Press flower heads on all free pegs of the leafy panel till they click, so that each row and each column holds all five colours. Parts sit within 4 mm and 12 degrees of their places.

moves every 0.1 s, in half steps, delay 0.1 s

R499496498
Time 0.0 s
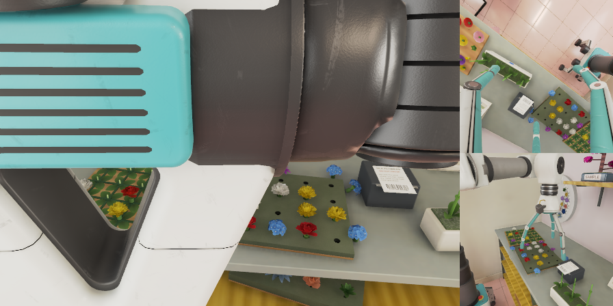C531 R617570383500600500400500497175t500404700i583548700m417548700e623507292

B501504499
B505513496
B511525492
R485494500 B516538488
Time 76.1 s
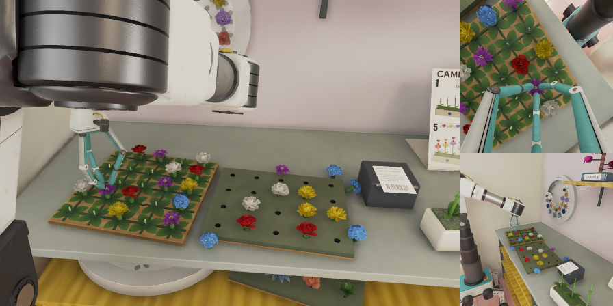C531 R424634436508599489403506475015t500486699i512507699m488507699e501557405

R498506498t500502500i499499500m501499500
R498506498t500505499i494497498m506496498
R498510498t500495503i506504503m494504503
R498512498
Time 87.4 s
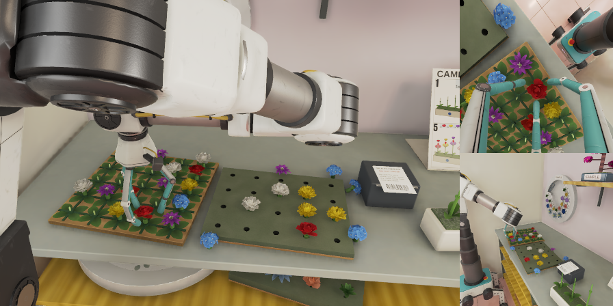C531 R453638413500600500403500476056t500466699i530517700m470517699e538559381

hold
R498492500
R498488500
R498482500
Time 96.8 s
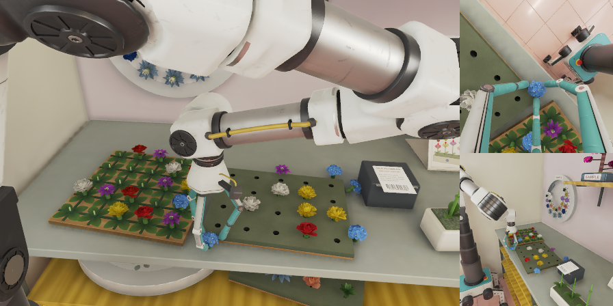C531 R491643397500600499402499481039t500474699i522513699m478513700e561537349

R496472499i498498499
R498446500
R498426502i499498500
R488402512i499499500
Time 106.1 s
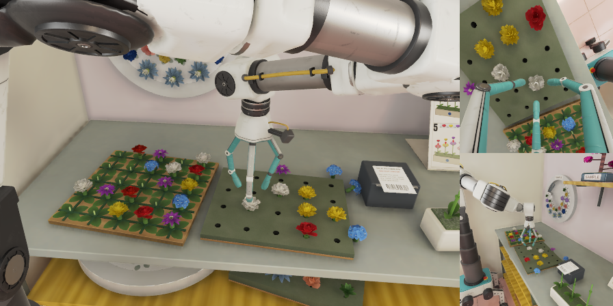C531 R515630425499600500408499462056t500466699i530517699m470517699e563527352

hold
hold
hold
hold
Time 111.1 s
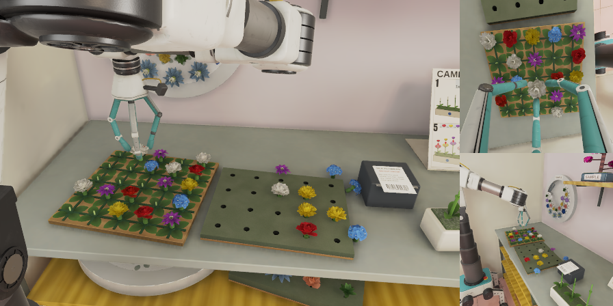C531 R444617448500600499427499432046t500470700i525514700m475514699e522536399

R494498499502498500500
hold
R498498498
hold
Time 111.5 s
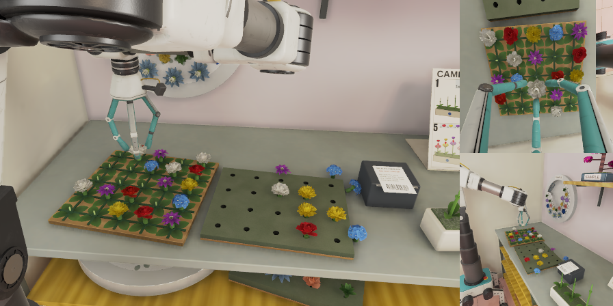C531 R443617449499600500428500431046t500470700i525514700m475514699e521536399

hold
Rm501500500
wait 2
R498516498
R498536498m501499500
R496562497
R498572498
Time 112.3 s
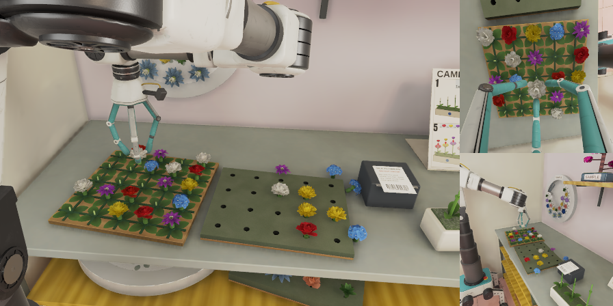C531 R443621448499600500428499431046t500470700i525514700m475514699e521537399

R498572498
R498562498
R498544498m501500500
R498528498
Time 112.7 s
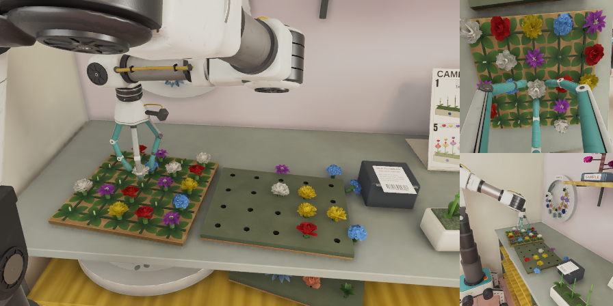C531 R444634448499600500428499431046t500470700i525514700m474514699e518543397

hold
R498504498
hold
hold
hold
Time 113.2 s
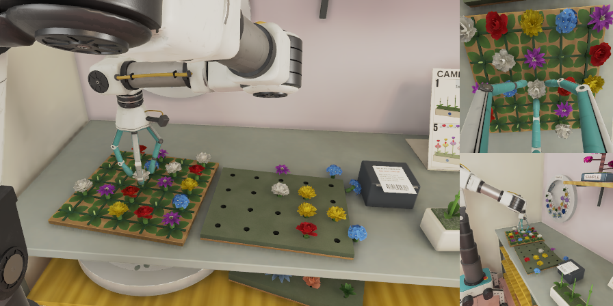C531 R443636448499600500428500431046t500470700i525514700m474514699e518545397

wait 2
R498502498i499500500
R498506498t500499500i500500501m501500500
R498508498i501500500m499501500
Rt500498500i502501500m498501500
Rt500497500i502501499m497501500
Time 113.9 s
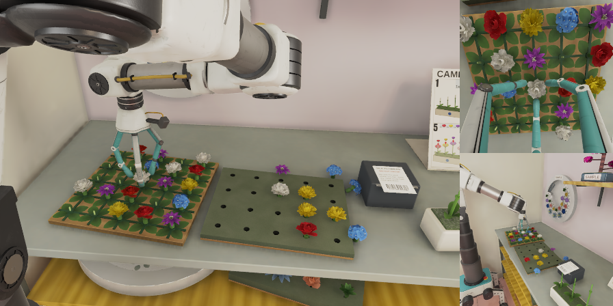C531 R444638448499600500428500431047t500469700i526515700m474515699e517546397

Ri502501500m498501500
Ri502501500
R498494500i502501500
R498484500e501486506
R498472500t500503500i497498500m502499501
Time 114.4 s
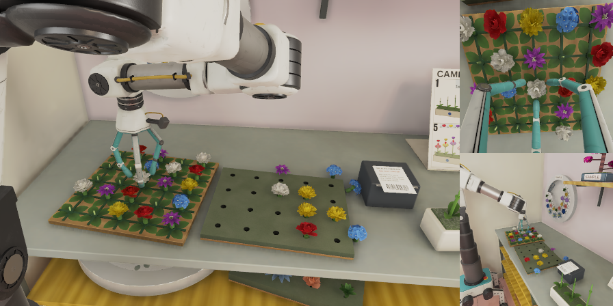C531 R443637448499600500428500431053t500467700i528516700m472516699e517546397

R498464498t500509500i491495500m507496501
R501466496t500512500i489494500m510494500
R501474496t500512500i489494500m511494500
R498486498t500512500i490494500m511494500
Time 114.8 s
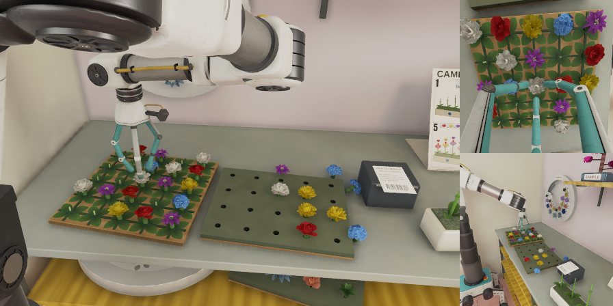C531 R444632448499600500428500431033t500477700i519511700m480511700e519543397

Rt500508497i489494496m511494496
R498500500t500501500i498499500m502499500
R498504498t500503500i496498499m504498499
R498508498t500515496i484490494m517491494
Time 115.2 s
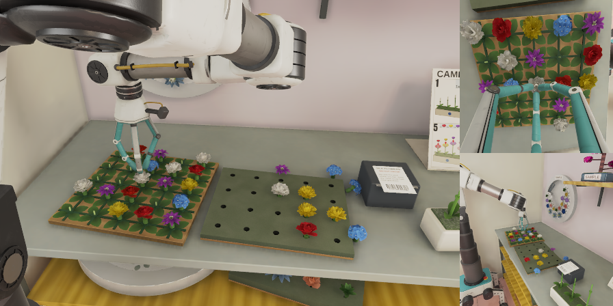C531 R444631448499600500428500431013t500485699i510506698m489506698e519542397

R498512498t500500501i500500501m500500501
R498516500t500496501
R496516497t500495502
R496516497i505504502
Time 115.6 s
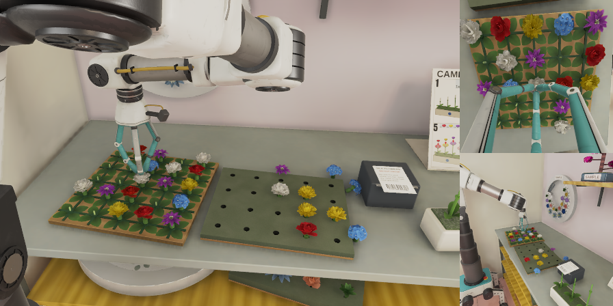C531 R444633448499600500428500431008t500488699i507503697m490505699e518543397

R498516498i506505503
Ri506506504
Ri506506505
R499514496i507507505
Ri508507506
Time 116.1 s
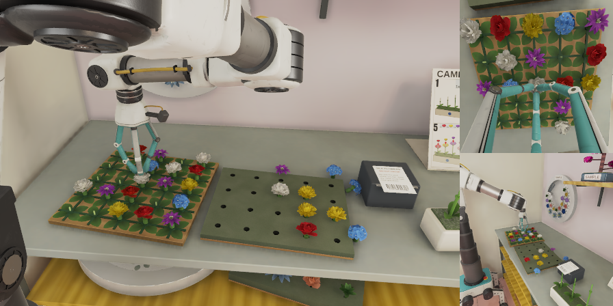C531 R444633449499600500428500431009t500488699i508503696m489506700e518543397

R499512496t500496500i512510506m497502500
R501498494t500490500i518514506m492505500
R507482493t500483500i525518505m488507500
R532464489t500484500i523514501m486508500
R560452481t500489500i507503498m489506500
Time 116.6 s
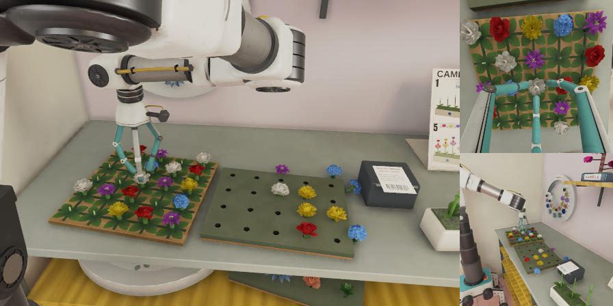C531 R445631448499600500428500431050t500471699i532521702m477513700e520542397

R594462471i498497497
R615476466i494495498
R626490461
R630496460
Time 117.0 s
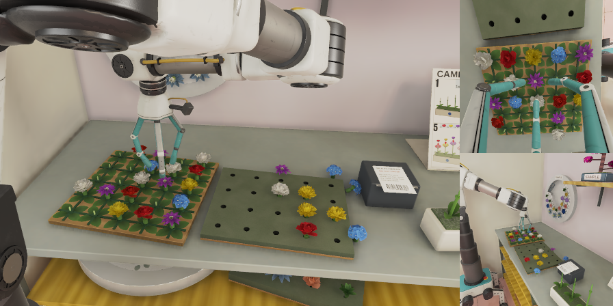C531 R462626443499600501428500431056t500466699i531518700m471516700e532538390

R630498460i499499500e587466423
R630498460498500498500
R630496462
R630496462
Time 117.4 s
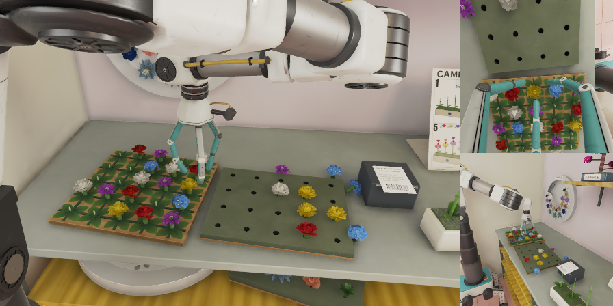C531 R485626436499600500428500431055t500466699i530517700m471516700e548533376

R630496462
R630498460
R630498460
R630498460
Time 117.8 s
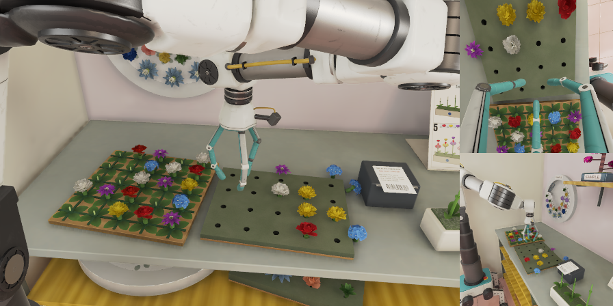C531 R509626430500600500428500431055t500466699i529517700m471516700e560527361

R630498462
R628498462
R621502465
R609506467
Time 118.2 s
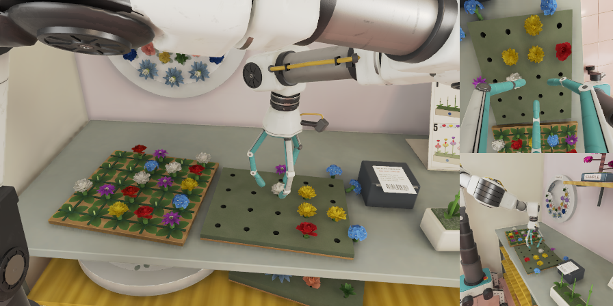C531 R536627422500600500428500431055t500466699i529517700m471516700e568520343

R585514473
R560518481
R532518489
R511512494
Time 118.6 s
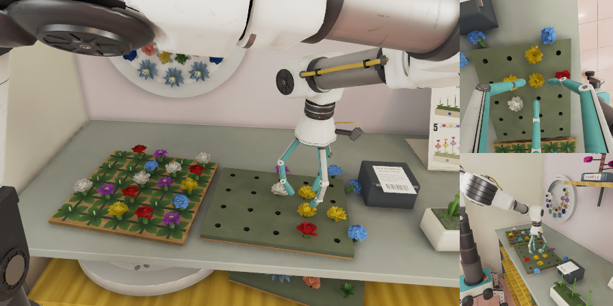C531 R548629419500600500428500431055t500466699i530517700m471516700e569518338

R501506496
hold
hold
hold
hold
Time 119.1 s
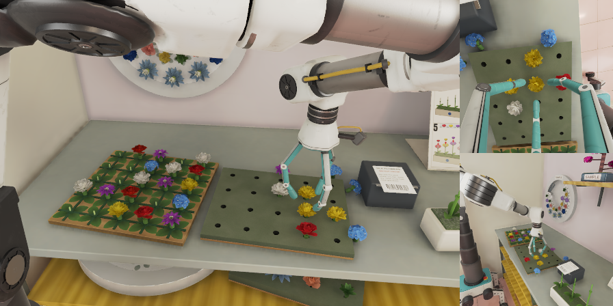C531 R549631418500600500428500431055t500466699i529517700m471516700e569518338

hold
R498496500
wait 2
R498508500
R500520502e496506514
R500532502e495508517
R499536504
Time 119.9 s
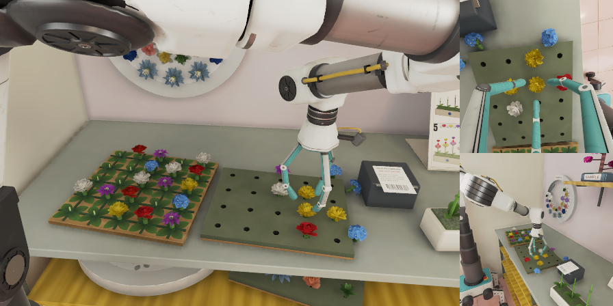C531 R549633419500600500428500431055t500466699i529517700m471516700e569519339

R498540500
R496540499t500503500i497498500m503499500
R498532498t500505500i495497500m505498500
R498520500t500505500
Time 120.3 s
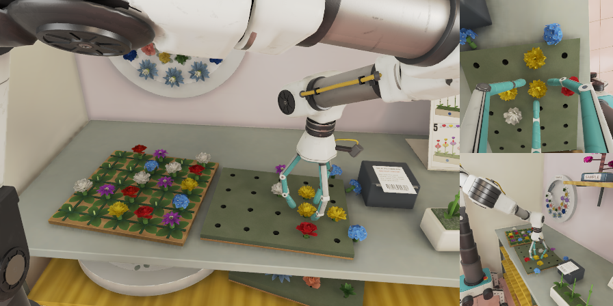C531 R549640419500600499428500431054t500467699i529517700m471516700e568521342

R498508498t500501499m503498499
Rt500501500m500499500
hold
Ri498499500m501499500
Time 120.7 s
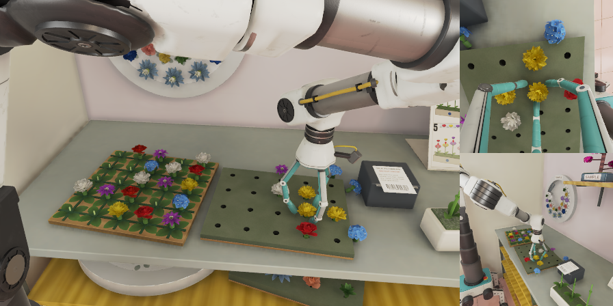C531 R549643419500600500428500431044t500471699i525514700m476514699e567523343

Rm503499499
Rt500501500i497498500
Rt500501500i499500500m501500500
Ri498499499m501499500
Rt500502500i499500500m501500501
Rt500501500i498499500m501500500
Rt500501500m501500500
Rt500501500m501499500
Rm501499500
Rt500501500i502501500m499500500
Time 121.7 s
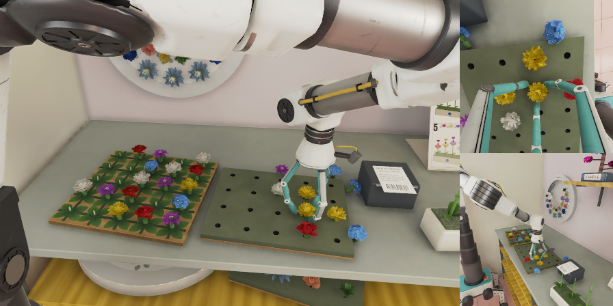C531 R549643419500600500428500431036t500474699i520512699m479513699e567523342

Rm499500500
hold
hold
R498490500
R498478500
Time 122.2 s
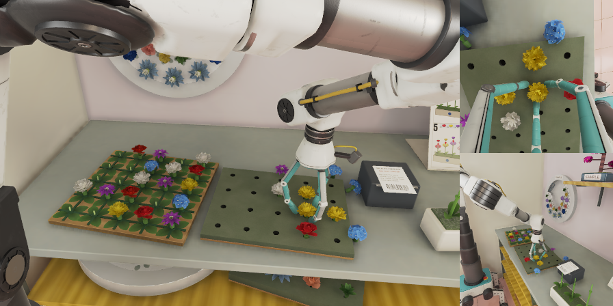C531 R549643419500600500428500431037t500475699i522513699m479512699e567523342

R498456500
R494434497
R480408499500510500500
R461394502500520500500
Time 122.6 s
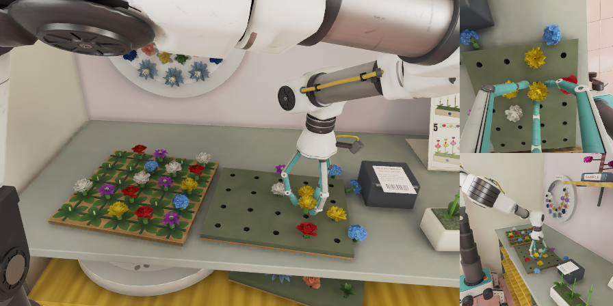C531 R548633419500600500427500432037t500475699i522513699m479512699e569519339

R426408506500526500500
R395434508500528500500
R373466510498530500500
R366482513498530500500e483522558
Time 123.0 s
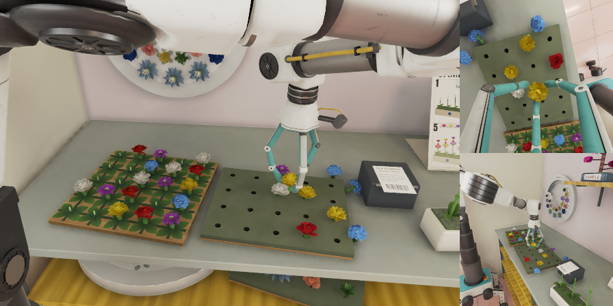C531 R535620421500600500417500444037t500475699i522513699m478512699e569517340

R364494513500530502500e478526563
R363496510500530502500e473528569
R363498508500530500500
R363498510500530500500
